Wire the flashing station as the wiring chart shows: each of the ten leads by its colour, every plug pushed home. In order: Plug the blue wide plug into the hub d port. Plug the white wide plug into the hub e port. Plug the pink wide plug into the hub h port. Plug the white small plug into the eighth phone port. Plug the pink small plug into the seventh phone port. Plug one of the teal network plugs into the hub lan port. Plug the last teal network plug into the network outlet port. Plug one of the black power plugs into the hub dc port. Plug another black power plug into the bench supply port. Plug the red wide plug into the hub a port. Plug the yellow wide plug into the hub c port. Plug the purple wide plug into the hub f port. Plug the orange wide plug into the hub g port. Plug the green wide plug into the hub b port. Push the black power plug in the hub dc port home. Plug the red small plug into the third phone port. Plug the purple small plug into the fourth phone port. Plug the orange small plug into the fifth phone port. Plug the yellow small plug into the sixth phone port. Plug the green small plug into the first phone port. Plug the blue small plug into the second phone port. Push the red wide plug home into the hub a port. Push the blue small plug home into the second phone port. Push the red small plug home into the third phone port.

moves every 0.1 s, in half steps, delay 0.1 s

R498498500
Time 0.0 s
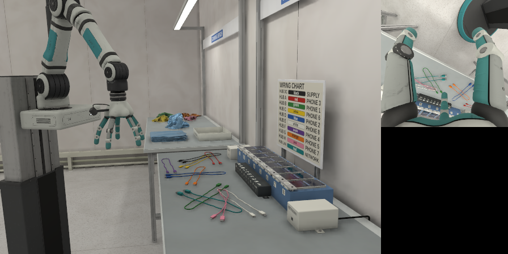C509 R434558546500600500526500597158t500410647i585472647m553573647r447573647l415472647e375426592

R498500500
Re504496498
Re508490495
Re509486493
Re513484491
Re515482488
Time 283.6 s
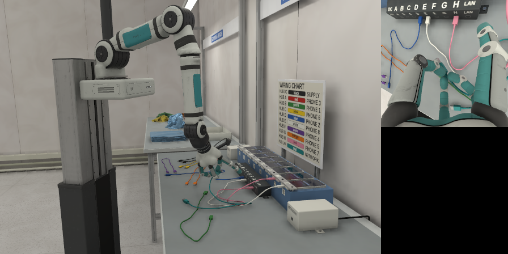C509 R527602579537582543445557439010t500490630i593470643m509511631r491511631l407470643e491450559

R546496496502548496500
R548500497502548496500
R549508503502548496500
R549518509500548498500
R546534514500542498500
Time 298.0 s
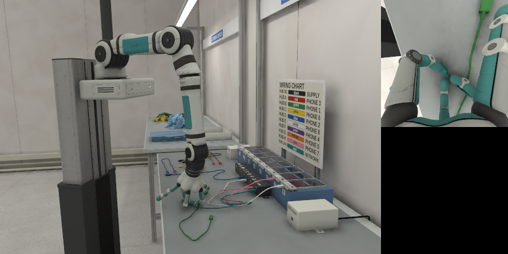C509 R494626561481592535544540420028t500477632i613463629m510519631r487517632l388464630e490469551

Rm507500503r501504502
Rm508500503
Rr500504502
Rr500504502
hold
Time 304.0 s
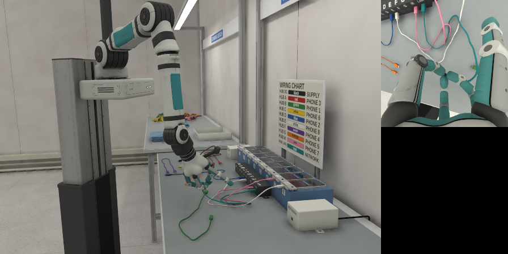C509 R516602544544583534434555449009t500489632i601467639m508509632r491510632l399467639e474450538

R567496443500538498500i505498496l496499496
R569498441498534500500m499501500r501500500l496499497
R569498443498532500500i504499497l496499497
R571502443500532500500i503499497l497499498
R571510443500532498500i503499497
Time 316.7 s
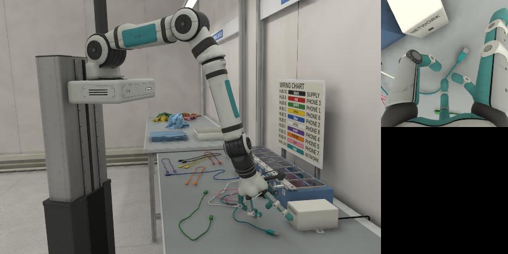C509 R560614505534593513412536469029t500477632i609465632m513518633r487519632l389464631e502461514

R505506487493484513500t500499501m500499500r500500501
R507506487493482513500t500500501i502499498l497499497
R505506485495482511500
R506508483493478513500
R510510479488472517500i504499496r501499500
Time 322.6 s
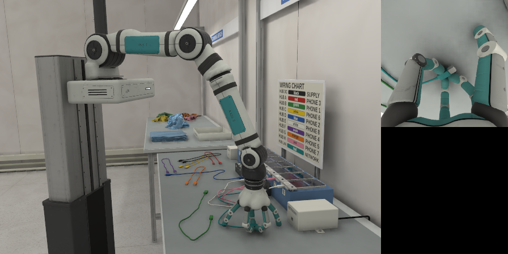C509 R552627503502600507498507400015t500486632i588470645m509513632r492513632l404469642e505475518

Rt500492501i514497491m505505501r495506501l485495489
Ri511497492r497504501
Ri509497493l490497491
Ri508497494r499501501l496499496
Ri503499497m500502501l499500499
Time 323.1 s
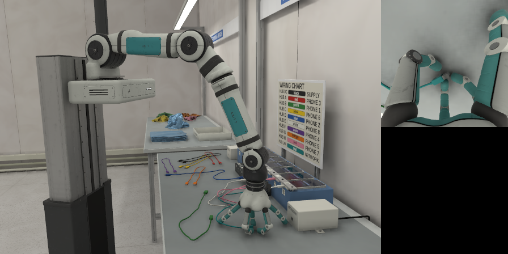C509 R552628503500600505498505400029t500477633i610465632m513518632r487518632l388464630e505477519

hold
R498494500r499501501
R498476500500502500500
R496458498502506500500i502499498r499500500
R494460499506522499500i502499498m500499500
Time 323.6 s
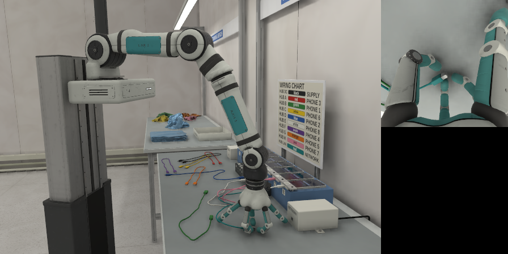C509 R552626503500600505497505400031t500477633i609465633m513519633r487519633l387463629e505474519

R490474497510540499500
R488484497512548497500i504499496
R490486497512550495500
R490488497512550495500r501500500
R488488497512552495500
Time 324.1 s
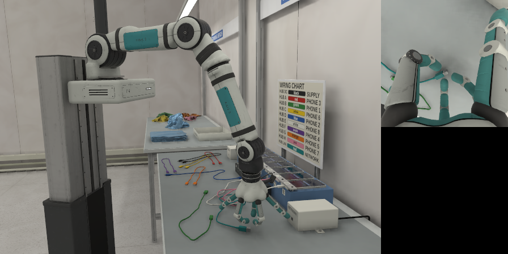C509 R550619503506599513462514408030t500477633i609465633m513518633r486518633l387464629e503467515

R488488499511552493500
R488488499511550491500
R488490499509548491500
R490490499507546491500
R490490499505542491500
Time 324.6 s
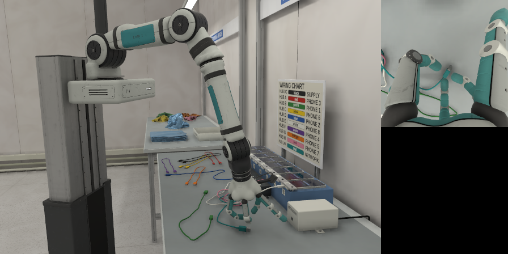C509 R548616502520597517425526439030t500477633i609465633m513518633r487518633l387464629e500462511

R490490499505536491500
R492492501505534491500
R492494501503534492500
R492492501501534492500
R492492501501532492500
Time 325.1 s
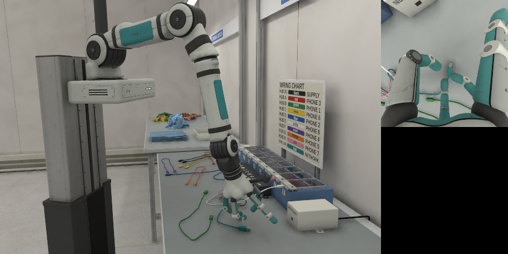C509 R546614502533594511411535470030t500477633i609465633m513518633r487518633l387464629e499458510

R492492501501530492500
R494492501501530492500
R494494501502522496500
R496498500500508498500
hold
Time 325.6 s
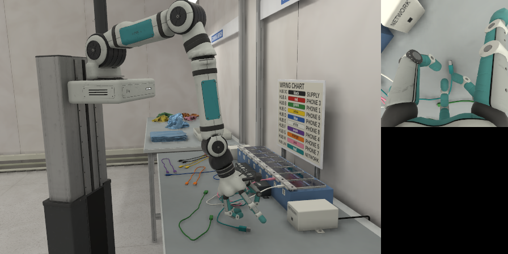C509 R545613502540591503409540496030t500477633i609465633m513518633r487518633l387464629e499456511

hold
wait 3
R498498498
hold
hold
R498500498500500502500
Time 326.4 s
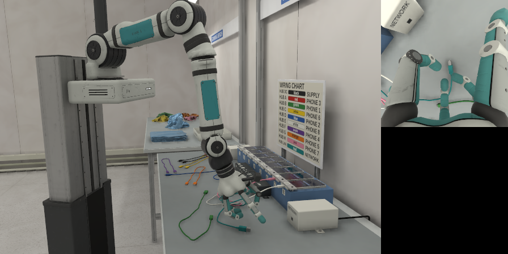C509 R545613502541591502409541495030t500477633i609465633m513518633r487518633l387464629e499456511

R492504499501500510500
R488506499500498518500
R490504499500498518500
R492502499499498512500
R492502499499498510500
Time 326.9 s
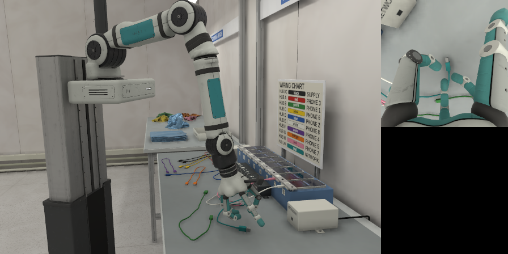C509 R543614501530595503405530495030t500477633i609465633m513518633r487518633l387464629e500456512

R492502501499498510500
R492502501499498508500
R494504499499500508500
R494502497499500508500
R494500499499500506500
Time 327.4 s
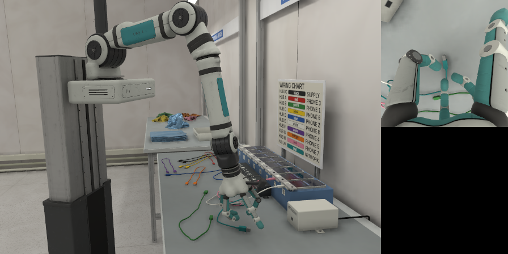C509 R541615501521598502403522493030t500477633i609465633m513518633r487518633l387464629e501457513

R496500500500500504500
R496500500500500504500
hold
hold
hold
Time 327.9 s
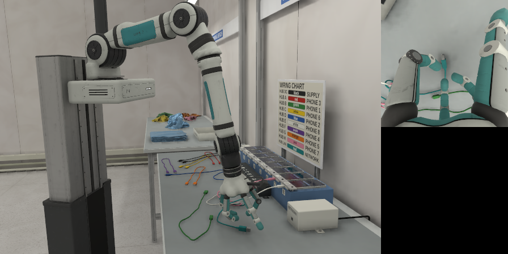C509 R541616501518598502402518493030t500477633i609465633m513518633r487518633l387464629e501457514

hold
R494500499500498502500
R494500499498496504500
R494500499498496504500
R494502501501496506500
R494502499501496508500
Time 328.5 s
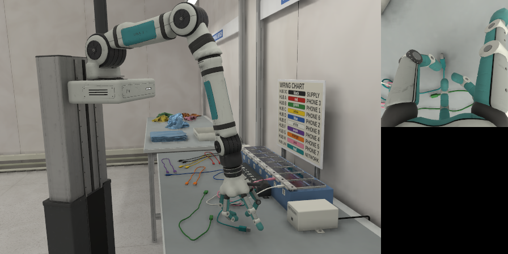C509 R540616501515599501402515490030t500477633i609465633m513518633r487518633l387464629e501457514

R494502497499494508500
R492502499499492510500
R492504499497492512500
R489506495496488517500
R487510495496486520500
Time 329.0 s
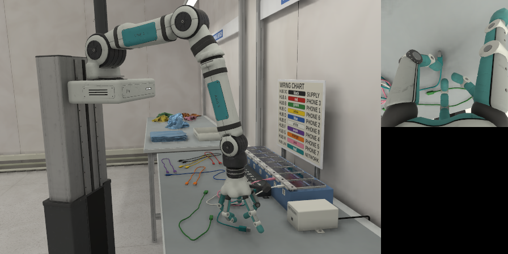C509 R538617500504600501402505483030t500477633i609465633m513518633r487518633l387464629e502459515

R489520495496488517500
R492530497497492510500
R494528499
R498518500
R500508504
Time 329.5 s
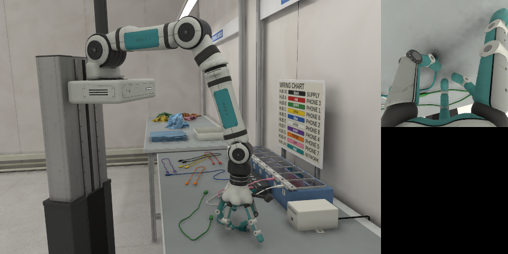C509 R536624499493600499403493475030t500477633i609465633m513518633r487518633l387464629e504467516

R501502508
R501500510
R503500510
R503502510
R501502510
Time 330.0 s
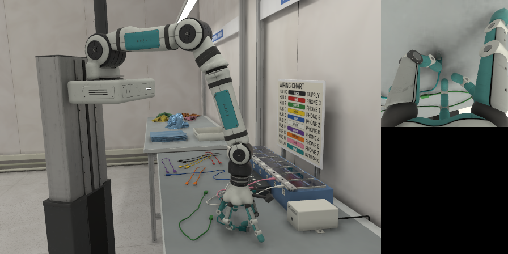C509 R537625502494600498403494475029t500478631i609465633m513518633r487518633l387464629e505468518

R501502508
R501502506t500498502
R500502504
R498498504t500497503
R498480502500498500500
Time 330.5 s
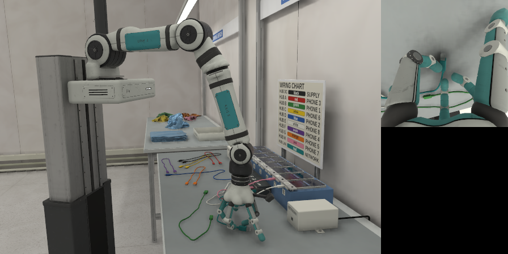C509 R538625503494600498403494475028t500479631i609465633m513518633r487518633l387464629e505468519

R498462500500494498500
R494464501503488492500t500499500
R492476501505482487500t500501499
R494484499505482487500
R496488498505484489500
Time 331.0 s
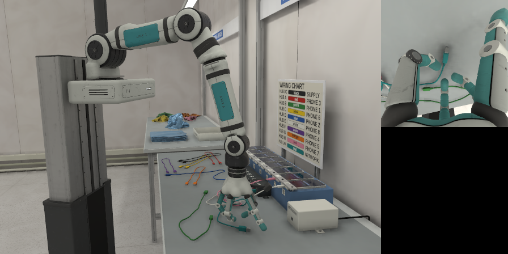C509 R537618504502600501407502464030t500476633i609465633m513518633r487518633l387464629e503459518

R496490500505486489500
R494490501505488489500
R494490499505488491500
R496490498505488491500
R494492501505488491500
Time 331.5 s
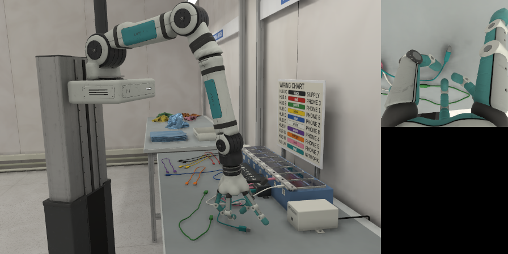C509 R537615504510599505412511454030t500477633i609465633m513518633r487518633l387464629e502457515

R494492501505490491500
R496494498505498491500
R496496500503508492500
R494496501503512494500
R496496500503514494500
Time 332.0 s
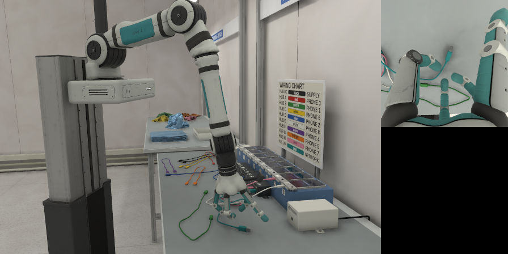C509 R536614504517598509414519454030t500477633i609465633m513518633r487518633l387464629e500455512

R496496500503514492500
R494496501503514492500
R496496500503516492500
R496498500503520492500
R494498501503522492500
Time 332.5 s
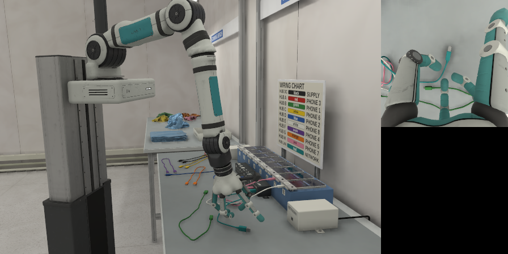C509 R536613504525596509409527467030t500477633i609465633m513518633r487518633l387464629e499454511

R494498501503522492500
R494498501501522492500
R496498502501522492500
R496496502501522492500
R496496500501522490500
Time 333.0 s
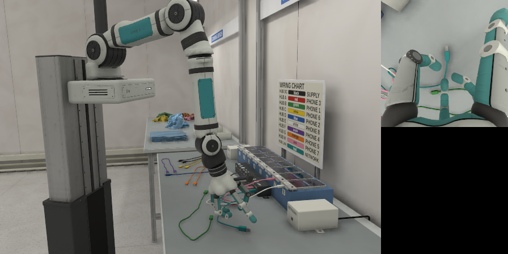C509 R536613504534594505407534488030t500477633i609465633m513518633r487518633l387464629e498454510

R496498500501522490500
R494498501499522492500
R496498500499514494500
R498498502500504498500
R498498500
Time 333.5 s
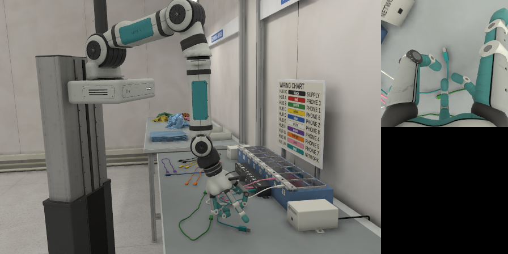C509 R535613504541591498409541504030t500477633i609465633m513518633r487518633l387464629e499454511

hold
R502500500
R518510502
R536520502500498502500
R549526503500498504500
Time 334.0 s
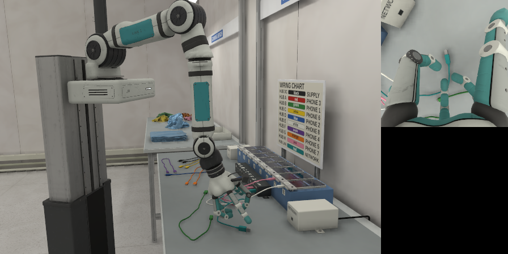C509 R538615505541591498409541503030t500477633i609465633m513518633r487518633l387464629e500456512

R553526503500498504500
R538522502500498504500
R520518502
R506516501
R500514498
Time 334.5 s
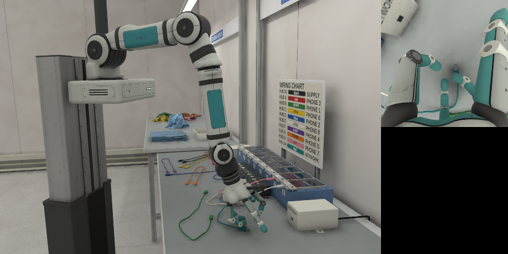C509 R549621505537593499407537502030t500477633i609465633m513518633r487518633l387464629e503464515

R495508494
R495502488
R493500487m501502501
R493500489
R493502489m502503502
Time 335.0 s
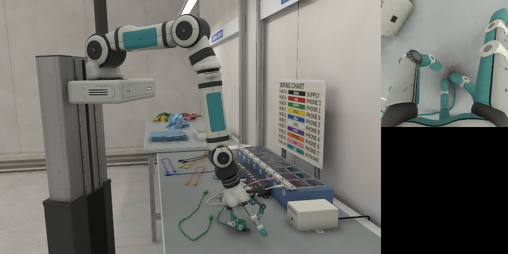C509 R548623503537593499407537502028t500477633i609465633m512516631r487518633l387464629e503466514

R493502489m503504502
R495502490
R495502494m503504503
R496498496m502504503
R496496496
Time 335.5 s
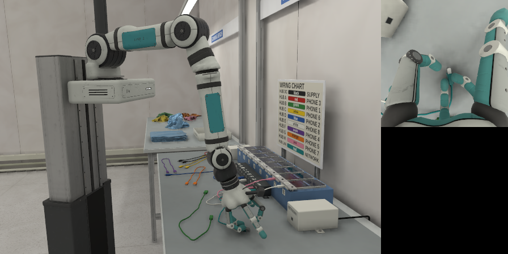C509 R547624501537593499407538502030t500477633i609465633m514518631r487518633l387464629e502466512

R492490497
R482482496500500498500
R463468490500502496500m499499500
R444460485500502496500m499498499
R442460484500502496500
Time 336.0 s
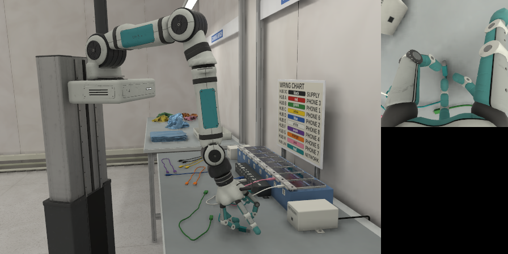C509 R541618499539592499408539503032t500477633i609465633m515521634r487518633l387464629e500462510

R452466487m499498499
R473480493500500498500
hold
hold
hold
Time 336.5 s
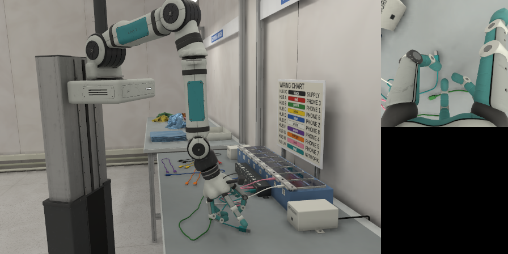C509 R533613496541591498409541503030t500477633i609465633m514519633r487518633l387464629e495455505

hold
R498498498
R498498496 B499502500
R499498492 B499503500
R499498492 B498504500
R501498490 B497506500
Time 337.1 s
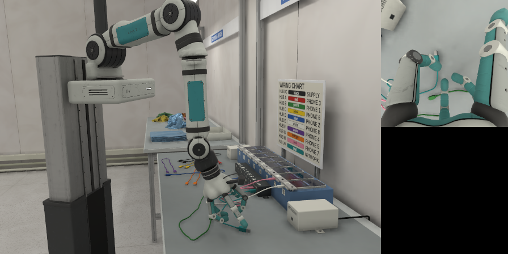C509 R533613496541591498409541503030t500477633i609465633m514519633r487518633l387464629e495455505

R501498486 B497507500
R500498484 B497508500
R500500482 B497509500
R502498480 B496510500
R502498478 B495511500
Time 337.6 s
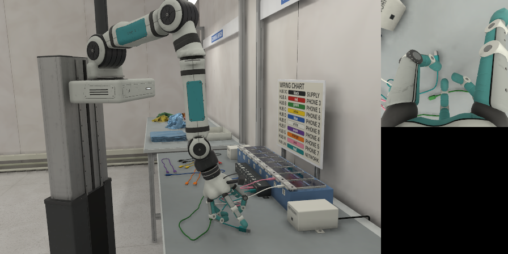C509 R533613496541591498409541503030t500477633i609465633m514519633r487518633l387464629e493455507

R500498476 B495512500
R501498474 B495512500
R503498472 B495513500
R501498472 B494514500
R503498472 B494514500
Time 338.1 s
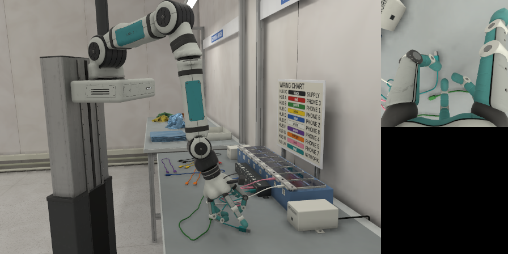C509 R533613496541591498409541503030t500477633i609465633m514519633r487518633l387464629e490456511

R503498470 B494514500
R503498468 B494515500
R503498470 B493515500
R503498470 B493515500
R501498468 B494515500
